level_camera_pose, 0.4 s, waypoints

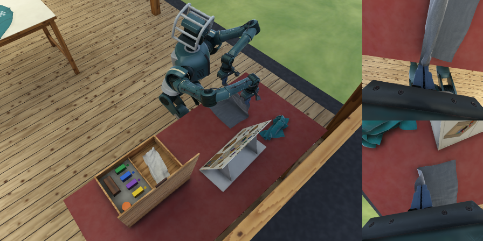R 383 1335 1054, 1 100 0, -81 1 -58, 2. L 253 1336 1234, 0 100 0, -81 0 -59, 2. Base. Camera 1485, -3 82 57, 100 3 0
R596834514501600500419501442002 L563834558500600500419500441002 B500500500

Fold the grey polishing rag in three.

R589826508501600501418501442000 L557826554501600501420501440000
